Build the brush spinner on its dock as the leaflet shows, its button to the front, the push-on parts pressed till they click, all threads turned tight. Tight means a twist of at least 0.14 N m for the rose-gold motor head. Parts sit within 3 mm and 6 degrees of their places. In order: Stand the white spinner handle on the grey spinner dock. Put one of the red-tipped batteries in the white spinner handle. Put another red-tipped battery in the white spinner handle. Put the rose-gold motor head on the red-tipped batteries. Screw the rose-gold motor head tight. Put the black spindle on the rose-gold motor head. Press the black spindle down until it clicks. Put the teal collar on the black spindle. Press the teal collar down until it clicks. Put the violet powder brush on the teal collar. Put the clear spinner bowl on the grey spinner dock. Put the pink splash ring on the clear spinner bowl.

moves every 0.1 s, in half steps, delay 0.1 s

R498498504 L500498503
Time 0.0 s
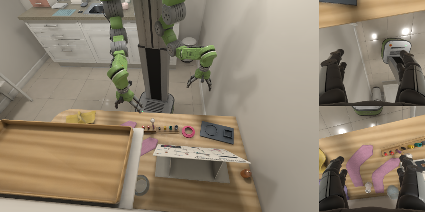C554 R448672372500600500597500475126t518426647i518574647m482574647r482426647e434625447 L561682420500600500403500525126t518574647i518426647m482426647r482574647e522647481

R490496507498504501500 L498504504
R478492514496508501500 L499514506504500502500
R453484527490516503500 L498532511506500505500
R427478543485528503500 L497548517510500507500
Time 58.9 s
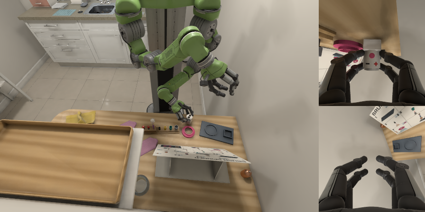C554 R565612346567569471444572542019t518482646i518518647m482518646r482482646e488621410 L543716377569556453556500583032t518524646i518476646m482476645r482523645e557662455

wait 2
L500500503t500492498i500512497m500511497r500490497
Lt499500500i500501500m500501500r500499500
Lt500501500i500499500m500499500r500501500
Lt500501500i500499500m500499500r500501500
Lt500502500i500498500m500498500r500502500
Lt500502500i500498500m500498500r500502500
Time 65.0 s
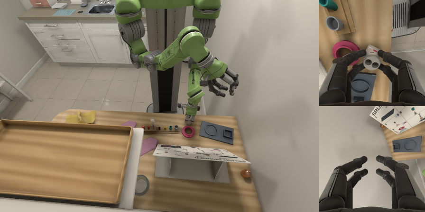C554 R565612346567569471444572542019t518482646i518518647m482518646r482482646e488621410 L543714376500600500520500598024t519520646i518480645m482480646r482520646e555655453

hold
Lt499491497
hold
hold
L500494503
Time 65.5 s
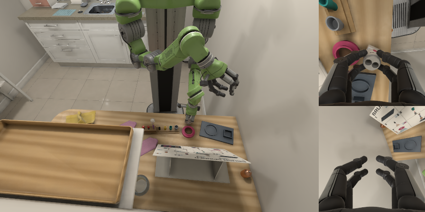C554 R565612346567569471444572542019t518482646i518518647m482518646r482482646e488621410 L543714376500600500520500598020t519518646i518482645m482482646r482518646e555655453

L500486503
L504474499499504498500
L515466494500510497500
L539462482502522499500
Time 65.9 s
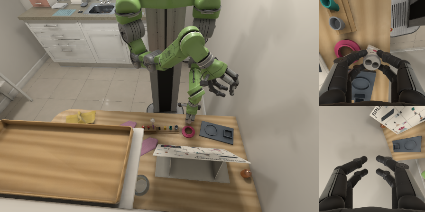C554 R565612346567569471444572542019t518482646i518518647m482518646r482482646e488621410 L544710376500600500522500598020t519518646i518482645m482482646r482518646e555654453

L563462471502538499500t500489496i500517494m500517494r500483494
L589468460500554497500t500487495i500519492m500519492r500480492
L608474451500566497500t499485494i500521491m500522491r500478491
L617478447500570497500m500521491
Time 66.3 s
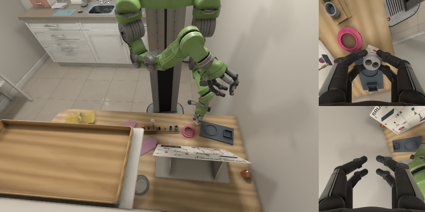C554 R565612346567569471444572542019t518482646i518518647m482518646r482482646e488621410 L560704369501600500551499586019t519517646i518482645m482482645r482518646e556653447

L621480445500572497500t499486494
L623482445499572498500
L620486448500572500500
L611494452500566500500
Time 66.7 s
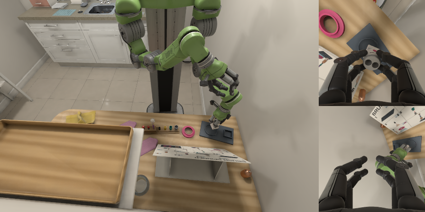C554 R565612346567569471444572542019t518482646i518518647m482518646r482482646e488621410 L586700358501600500587499549019t519517645i518482645m482482645r482517645e562654432

L596502458500558500500
L568510471500542500500
L542516482499528498500
L519516492
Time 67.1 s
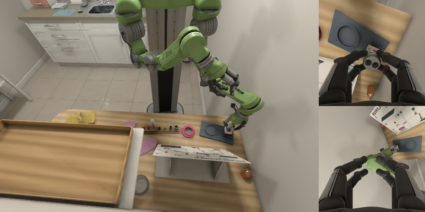C554 R565612346567569471444572542019t518482646i518518647m482518646r482482646e488621410 L604702350499600501599501514019t519517645i518482645m482482645r482517645e571653419

L504510499499504498500
L497504502
hold
hold
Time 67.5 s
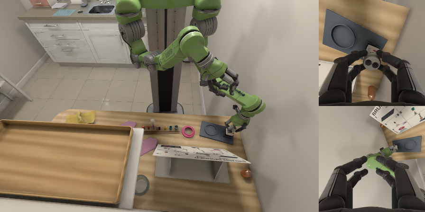C554 R565612346567569471444572542019t518482646i518518647m482518646r482482646e488621410 L605704349500600501599500510019t519517645i518482645m482482645r482517645e573654418

Le502516499
Le502516499
hold
hold
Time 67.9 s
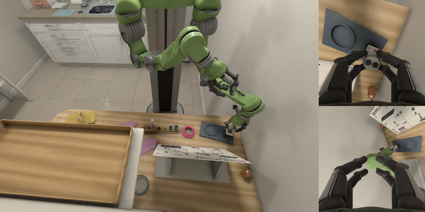C554 R565612346567569471444572542019t518482646i518518647m482518646r482482646e488621410 L605704349500600501599500511019t519517645i518482645m482482645r482517645e573656417

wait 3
L498500501
L497504500499504498500
L494506499500506497500
L494508499
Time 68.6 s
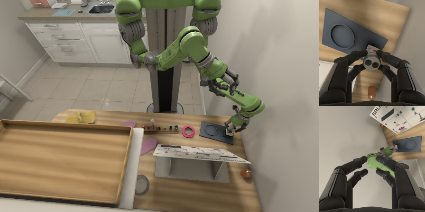C554 R565612346567569471444572542019t518482646i518518647m482518646r482482646e488621410 L605705349500600501600500510019t519517645i518482645m482482645r482517645e573656417

L497510502
L500510503
L498508501
L498508501
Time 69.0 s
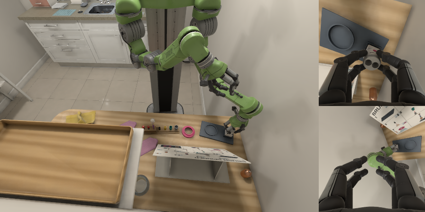C554 R565612346567569471444572542019t518482646i518518647m482518646r482482646e488621410 L605707349501600501600499508019t519517645i518482645m482482645r482517645e572657417

L497508502
L497508502
L498508501
L498510501
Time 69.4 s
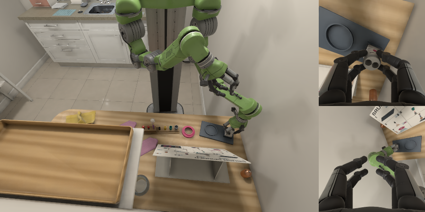C554 R565612346567569471444572542019t518482646i518518647m482518646r482482646e488621410 L605709349501600501600499508019t519517645i518482645m482482645r482517645e572658417

L498510501
hold
hold
hold
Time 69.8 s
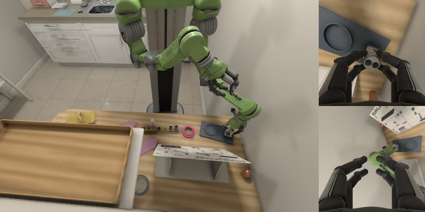C554 R565612347567569471444572541019t518482646i518518647m482518646r482482646e488621410 L605711349501600501600499508019t519517645i518482645m482482645r482517645e572659417

Rt500497500i500503499m500503500r500497500 L497502502t499489495i501517493m501517493r501483493
Ri500503499 Lt500496498i500507498m500507498r500493498
Ri500503500 Lt500501500i500499500m500499500r500501500
Lt500501500
Lt500501500i500498500m500498500r500501500
L498500501t500502500i500498500m500498500r500501500
